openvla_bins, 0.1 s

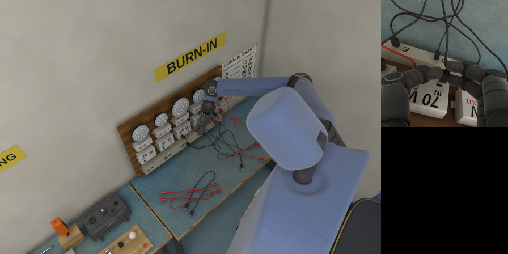R 77 6 1710, -8 48 88, -59 69 -43, 7, tips 0 -15 159, 15 12 159, -15 17 162. Base. Camera 1424, -8 -68 -73

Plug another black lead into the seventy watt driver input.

127 128 129 128 128 128 0 128 128 128 128 128 128 128 128 128 128 128 128
